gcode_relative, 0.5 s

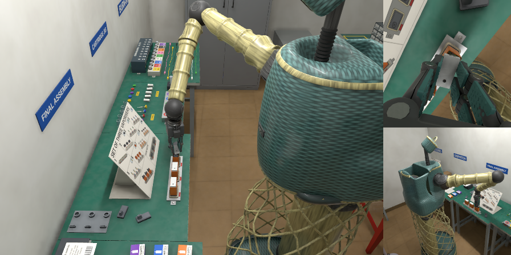R 486 -347 115, 0 0 -100, -99 -16 0, 25. Base. Camera 535 809 1104, -9 -79 -60, -99 11 0

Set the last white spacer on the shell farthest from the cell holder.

G91 G1 X0.5 Y0.6 Z-9.7 A-0.2 B0.1 C-12.2 S17.7
